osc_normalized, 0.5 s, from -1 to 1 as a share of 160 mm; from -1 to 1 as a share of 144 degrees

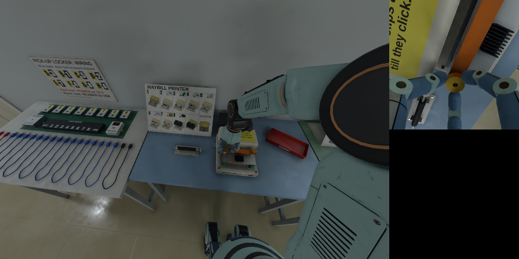R 403 89 132, 0 0 -100, -99 15 0, 24, tips 0 -19 146, 18 9 147, -18 11 147. Base. Camera 50 217 692, 63 6 -78, 9 -100 0

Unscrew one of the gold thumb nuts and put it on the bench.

[-0.004, -0.004, 0.046, 0.001, 0.002, -0.409, 0.62, 0.000, -0.004, 0.000, 0.007, 0.007, 0.000, 0.000, 0.000, 0.000, 0.000, 0.000, 0.000]
